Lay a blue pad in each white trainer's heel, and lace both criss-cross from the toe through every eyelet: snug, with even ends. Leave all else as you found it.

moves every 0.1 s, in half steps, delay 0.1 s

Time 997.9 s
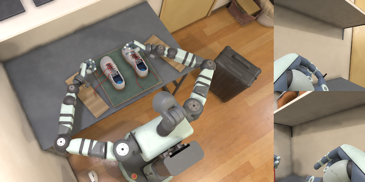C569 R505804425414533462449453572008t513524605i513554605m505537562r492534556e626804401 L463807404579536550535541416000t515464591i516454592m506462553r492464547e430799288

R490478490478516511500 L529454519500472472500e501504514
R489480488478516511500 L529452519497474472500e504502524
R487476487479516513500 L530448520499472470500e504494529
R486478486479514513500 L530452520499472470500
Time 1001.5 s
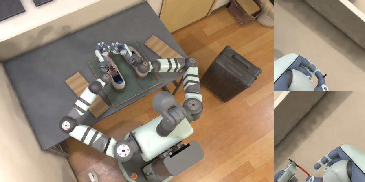C569 R486784417401486498498500600008t513524605i513554605m505537562r492534556e601810407 L480774418551500586586500449000t514464591i516454592m506462553r492464547e436788310

hold
hold
hold
hold
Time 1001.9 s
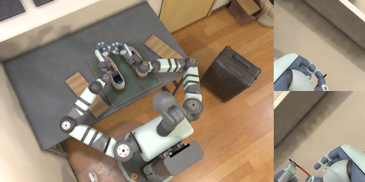C569 R486784417401486498498500600008t513524605i513554605m505537562r492534556e601810407 L480774418551500586586500449000t514464591i516454592m506462553r492464547e436788310

hold
hold
hold
hold
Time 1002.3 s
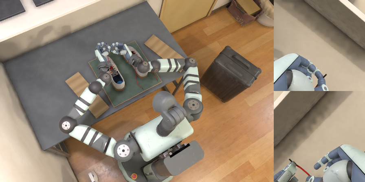C569 R486784417401486498498500600008t513524605i513554605m505537562r492534556e601810407 L480774418551500586586500449000t514464591i516454592m506462553r492464547e436788310

hold
hold
hold
hold
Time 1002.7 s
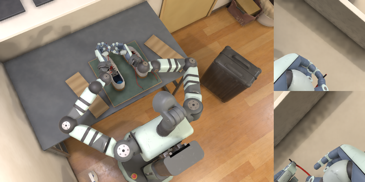C569 R486784417401486498498500600008t513524605i513554605m505537562r492534556e601810407 L480774418551500586586500449000t514464591i516454592m506462553r492464547e436788310

hold
hold
hold
hold
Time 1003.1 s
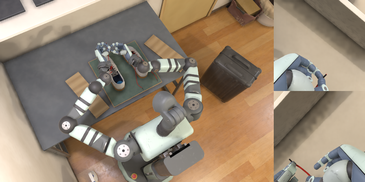C569 R486784417401486498498500600008t513524605i513554605m505537562r492534556e601810407 L480774418551500586586500449000t514464591i516454592m506462553r492464547e436788310

hold
hold
hold
hold
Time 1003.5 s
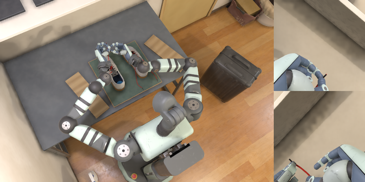C569 R486784417401486498498500600008t513524605i513554605m505537562r492534556e601810407 L480774418551500586586500449000t515464591i516454592m506462553r492464547e436788310

R493498499
R484498500
R472498500
R465498502
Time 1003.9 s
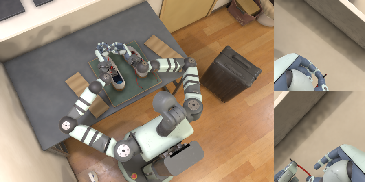C569 R485784417401486498498500600008t513524605i513554605m505537562r492534556e599809407 L480774418551500586586500449000t515464591i516454592m506462553r492464547e436788310

R467498499
R478496498
R491496498
hold
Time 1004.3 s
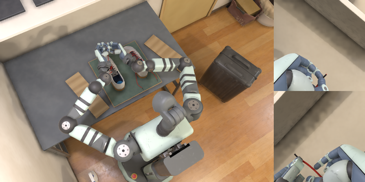C569 R478784418401486498498500600008t513524605i513554605m505537562r492534556e593809407 L480774418551500586586499449000t515464591i516454592m506462553r492464547e436788310

hold
hold
L501500498
Rt500504500i500497500
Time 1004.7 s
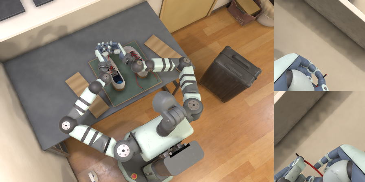C569 R478784418401486498498500600008t513524605i513554605m505537562r492534556e592809407 L480774418551500586586500449000t515464591i516454592m506462553r492464547e436788310

Rt500505500i500496500
Rt500505500i500496500
Rt500505500i500495500
Rt499505500i500495500
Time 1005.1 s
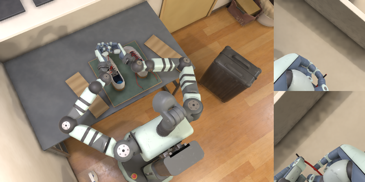C569 R478784418401486498498500600004t513528605i513552605m505537562r492534556e592809407 L480774418551500586586500449000t515464591i516454592m506462553r492464547e436788310

Rt500505500i501495500
Rt500505500i501495500
Rt500504500i501495500
Rt500505498i500495498m500500499r500500499
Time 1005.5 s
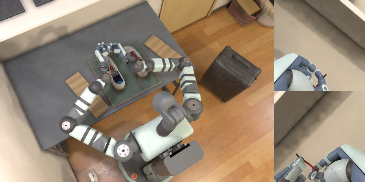C569 R478784418401486498498500600000t513533605i514546606m505537562r492534556e592809407 L480774418551500586586499449000t515464591i516454592m506462553r492464547e436788310

Rt500507497i501492497m500500497r500500498
Rt501507498i501494498r500500497
Rt501509498i501494498m500500497
Rt501510498i501494498m500500497r500500498
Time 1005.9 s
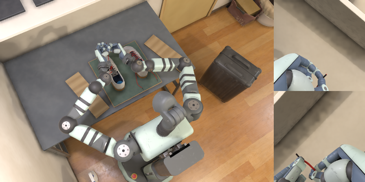C569 R478784418401486498498500600000t512534605i514541605m505537560r492534554e593809407 L480774418551500586586500449000t515464591i516454592m506462553r492464547e436788310

Rt501511498r500500498
Rm500500498
Rm500500498r500501498
Ri501492497
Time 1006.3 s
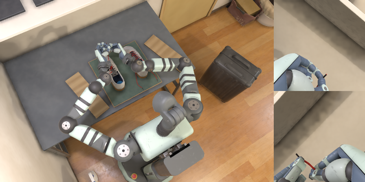C569 R478784418401486498498500600000t512535606i514542605m505537557r492534551e592809407 L480774418551500586586500449000t515464591i516454592m506462553r492464547e436788310

Lt501493496i501506498
Rt501510497r500501499 Lt501500503i499498507m500501501
Rt502511497 Lt499515512i497479514m500501504r500501502
Lt498534514i497464512m500500505r500502505
Lt499543509i498465505m500501507r500502506
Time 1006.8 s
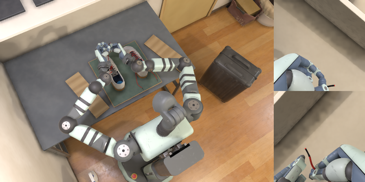C569 R478784418401486498498500600000t512535606i514542605m505537556r492535550e592809407 L480774418551500586586500449000t515466595i514449600m506463554r492464547e436788310

Lt499531502i500479499m500501506r500502506
Lt500518497i501489497r500500504
hold
hold
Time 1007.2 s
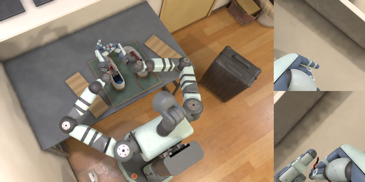C569 R478784418401486498498500600000t512535606i514542605m505537556r492535549e592809407 L480774418551500586586500449055t513507604i513414605m506464561r492467554e436788310

hold
hold
hold
hold
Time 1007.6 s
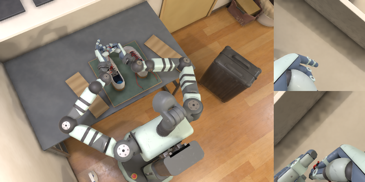C569 R478784418401486498498500600000t512535606i514542605m505537556r492535549e592809407 L480774418551500586586500449060t513510603i513411603m506464562r492466555e436788310

hold
hold
hold
R506502508503498497500 L493498484t500492501i500510502
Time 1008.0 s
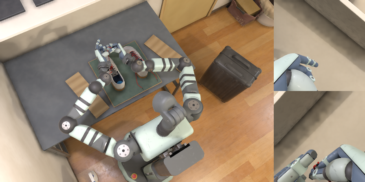C569 R478784418401486498498500600000t512535606i514542605m505537556r492535549e592809407 L480774418551500586586500449060t513510603i513411603m506464562r492466555e436788310

R512506520504498493500 L484500469500502503500t500488501i500513502
R524510540507496485500 L473508457500506510500t499486501i499515501
R531516557512494479500 L468518458500512518500t499488500i499512500e478528435
R538520570514492473500 L467528468500518526500t500489500i500511500
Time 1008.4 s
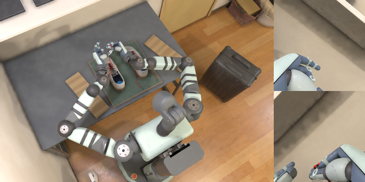C569 R479785421401489496496498600000t512535606i514542605m505537556r492535549e597808407 L478774414552500585585501448046t513502604i513421605m506464562r492466555e434789303

R538524576516492472500 L470532480499524530500t500489500i500511500
R539524572516492472500 L473534486499524533500t500488500i500512500
R536528561516490472500 L475534487502524533500t500490500i500512500
R530528545516490472500 L476534488502524533500t500491500i500505500
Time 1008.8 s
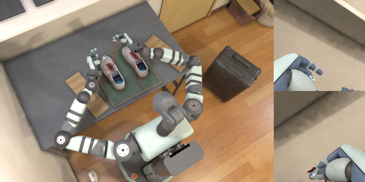C569 R487791437401511490489488599000t512535606i514542605m505537556r492535549e606803407 L471781408563513577574519436023t513486604i512437605m506464562r492466555e431794292

R522530533516492472500 L475534487499524533500t500493500i500504500
R518532522516492472500e501488498 L476534488499524533500t500499499i500504499
R514530514516492472500e497490500 L476532488500524531500t500501500i500501500
R512532510516492472500 L479534491500524534500t500499500i500501500
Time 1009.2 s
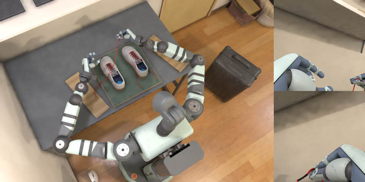C569 R492798445406532487479480596000t512535606i514542605m505537556r492535549e609799407 L465789405570528566556535425011t513478604i512445605m506464562r492466555e430795287

R512534507516492472500 L482534490500524534500i500502500
R510534503516490472500 L485534493499524533500t501493499i501507499m500500499r500500499
R510534500516490472500 L488534495500524531500t500498500i500500501m499500501r500500501
R507534498516492472500 L491536498499524533500t500498500i500501500m499500500r500501500
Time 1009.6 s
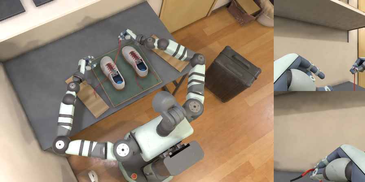C569 R495806447416552486469475592000t512535606i514542605m505537556r492535549e609796407 L461797403571545554533546418008t513476604i513448605m506464562r492466555e430795286

R507536498516492472500 L493534499500524534500t499501501i499497501m500500501r500500501
R508534496516492472500 L494534501499522533500i500498500
R509534495516492472500 L499536502500522531500
R506534492517492470500 L502536504500524534500
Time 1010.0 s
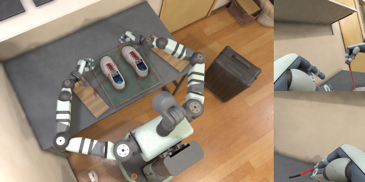C569 R496814447430570488458473587000t512535606i514542605m505537556r492535549e607793407 L459805403567561542507551414008t513475605i513447606m505464562r492466556e430793290

R503534487516490472500 L505536507500524534500
R500536482516490472500e475494502 L508538509499524533500
R499534476517492473500 L511538512499522533500
R495534465517492473500 L514538511500522534500
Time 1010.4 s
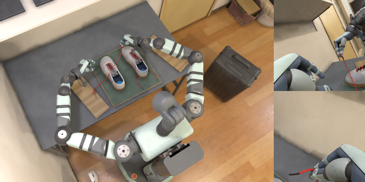C569 R497823445446584493447473580000t511535606i514542605m505537556r492535549e604790407 L459814405557576532481550416008t512476605i513446605m506464562r492466556e432789297

R492530457516492472500 L515538513502524533500
R488528449513492475500 L517538514500524531500
R486524444513492477500 L517538514499522533500
R487524440512494479500 L517538514499522533500
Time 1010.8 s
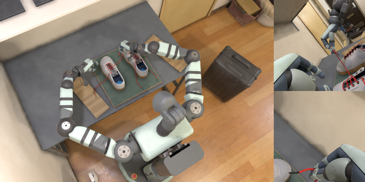C569 R496829438462593499438475575000t511535606i514542605m505537556r492535549e598787407 L461821407544586526459545421008t512476605i513446605m506464562r492466556e435785306

R486518442511494480500 L515536513500520531500
R487516453508496484500 L514528509501516524500
R493510468506498489500 L509516505500512516500e512502523
R498504483502498494500 L506508502e509506518
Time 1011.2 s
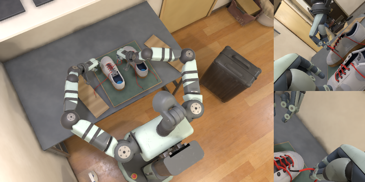C569 R493835426477597506431479570000t511535606i514542605m505537556r492535549e590783407 L464830410526594520437533429008t512476605i513446605m506464562r492466556e440781314

L506502499500502503500
hold
hold
hold
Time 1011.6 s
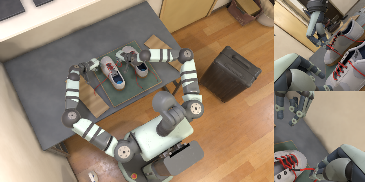C569 R493835424480598507430481569000t511535606i514542605m505537556r492535549e588783406 L464831411524595520434530431008t512476605i513446605m506464562r492466556e441782316

hold
hold
hold
hold
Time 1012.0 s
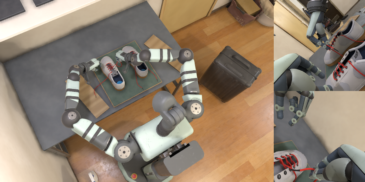C569 R493835424480598507430481569000t511535606i514542605m505537556r492535549e588783406 L464831411524595520434531431008t512476605i513446605m506464562r492466556e441782316

R501498498
hold
hold
hold
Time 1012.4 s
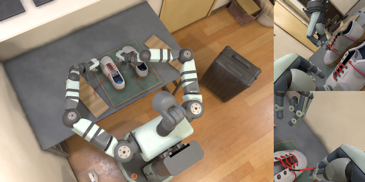C569 R493835424480598507430481569000t511535606i514542605m505537556r492535549e588783406 L464831411524595520434531431008t512476605i513446605m506464562r492466556e441782316

hold
hold
hold
hold
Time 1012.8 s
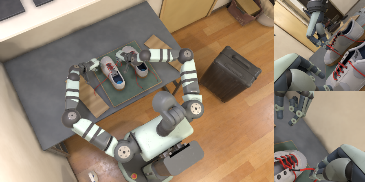C569 R493835424480598507430481569000t511535606i514542605m505537556r492535549e588783406 L464831411524595520435531431008t512476605i513446605m506464562r492466556e441782316

hold
hold
hold
hold
R499506502
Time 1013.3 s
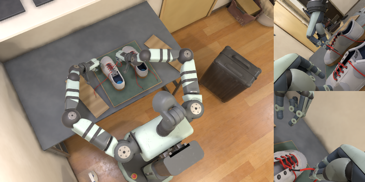C569 R493835424480598507430481569000t511535606i514542605m505537556r492535549e588783406 L464831411524595520435531431008t512476605i513446605m506464562r492466556e441782316

R498512506
R496520507
R496520507e495524503
R499518504e495522503
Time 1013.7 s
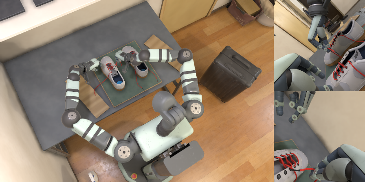C569 R492838426480598507430481569000t511535606i514542605m505537556r492535549e587784406 L464831411524595520435531431008t512476605i513446605m506464562r492466556e441782316

R502514501
hold
hold
hold
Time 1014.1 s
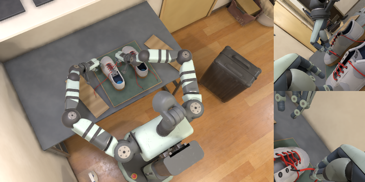C569 R492841426480598507430481569000t511535606i514542605m505537556r492535549e587787407 L464831411524595520434531431008t512476605i513446605m506464562r492466556e441782316

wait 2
R503502497
R503506497
R501508498
R499506502
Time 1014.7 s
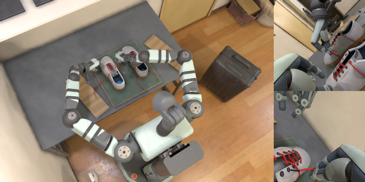C569 R492842426480598507430481569000t511535606i514542605m505537556r492535549e587787407 L464831411524595520435531431008t512476605i513446605m506464562r492466556e441782316

hold
R500502497
hold
R499502494
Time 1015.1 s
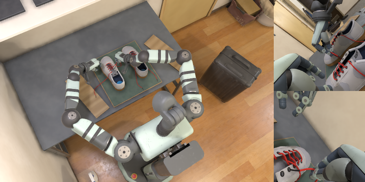C569 R491843426480598507430481569000t511535606i514542605m505537556r492535549e587788407 L464831411524595520435531431008t512476605i513446605m506464562r492466556e441782316

R499502494
R498504493
R498504493
R499504492
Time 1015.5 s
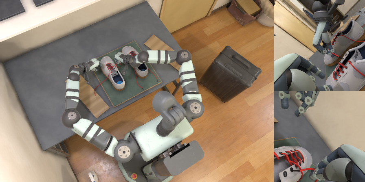C569 R491844426480598507430481569000t511535606i514542605m505537556r492535549e586788407 L464831411524595520434531431008t512476605i513446605m506464562r492466556e441782316

hold
hold
hold
hold
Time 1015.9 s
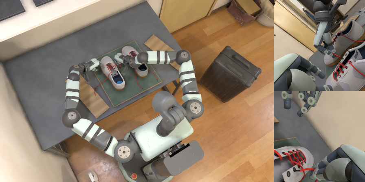C569 R491844425480598507430481569000t511535606i514542605m505537556r492535549e586789407 L464831411524595520434531431008t512476605i513446605m506464562r492466556e441782316

hold
R501502498499496504500
R503504497498492509500
R505510497496484515500
R507510498492478519500
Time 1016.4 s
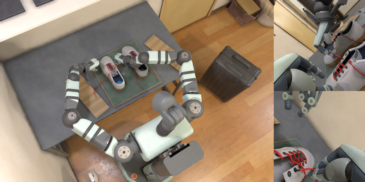C569 R491845425477597506429479567000t511535606i514542605m505537556r492535549e588790407 L464831411524595520435531431008t512476605i513446605m506464562r492466556e441782316

R505510497492478519500
R502506494494484516500
R499506489495492509500
R497502487496502505500
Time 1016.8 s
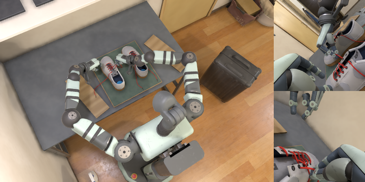C569 R491847424465594497423473558000t511535606i514542605m505537556r492535549e596795408 L464831411524595520434531431008t512476605i513446605m506464562r492466556e441782316

R497500487490514502500
R500500490485522503500
R505500494483528502500
R508500494486532499500
